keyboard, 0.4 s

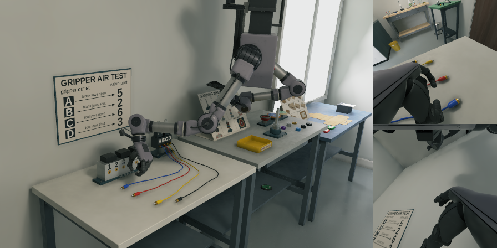R 167 441 1968, -92 17 -36, -24 -96 16, 96, tips 15 -12 123, 26 105 124, 5 106 125, -16 106 122, -40 102 103. L -193 679 1408, -34 93 -11, -72 -19 66, 15, tips 15 -25 108, 23 -67 109, 5 -44 74, -11 -40 66, -27 -38 59. Base. Camera 746, 1 30 95, 100 -5 0

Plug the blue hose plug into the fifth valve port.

L> a17 f40 w10 q3
